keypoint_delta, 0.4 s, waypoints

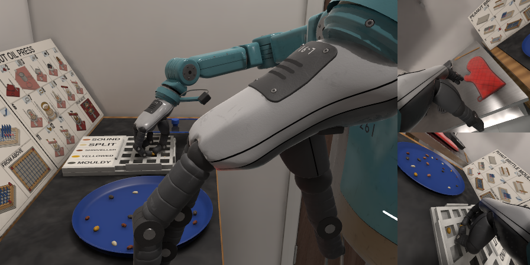R -115 360 793, -3 100 -3, -75 -5 -66, 0, tips 18 36 106, 19 55 108, 7 45 65. L 32 155 189, 0 100 0, 98 0 21, 96, tips 15 12 123, 21 -106 124, 4 -106 125. Base. Camera 391, 0 35 94, 100 0 0

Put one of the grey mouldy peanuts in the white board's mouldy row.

R500500500504499503497499497t500498500i499506500m500499506 B500500500
